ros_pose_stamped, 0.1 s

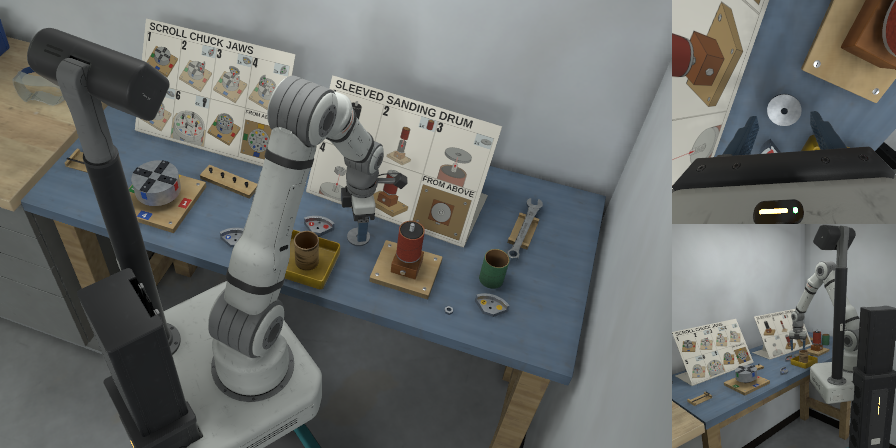R 457 199 909, 0 0 -100, -45 -90 0, 70. Base. Camera -233 -716 2203, 37 55 -75, 84 -55 1
pose: {position: {x: 0.4569, y: 0.1990, z: 0.9089}, orientation: {x: -0.973, y: 0.229, z: 0.001, w: 0.001}}
gripper: {position: 0.0696}
base: {forward: 0.0000, left: 0.0000, turn_left: 0.000}

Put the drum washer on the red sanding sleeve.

pose: {position: {x: 0.4569, y: 0.1991, z: 0.8977}, orientation: {x: -0.974, y: 0.229, z: 0.001, w: 0.001}}
base: {forward: -0.0002, left: 0.0000, turn_left: 0.000}
